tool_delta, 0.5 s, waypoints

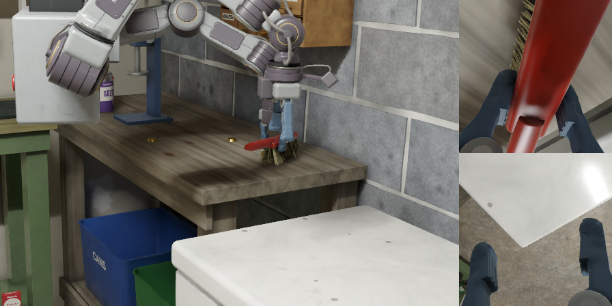R 104 290 1283, 0 100 0, 19 0 -98, 72. L 126 439 1765, -1 100 -1, 87 0 -49, 31. Base. Camera 494, 1 25 97, 100 -3 0

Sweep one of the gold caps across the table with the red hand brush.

R500500500 L505444510500500474469 B500500500
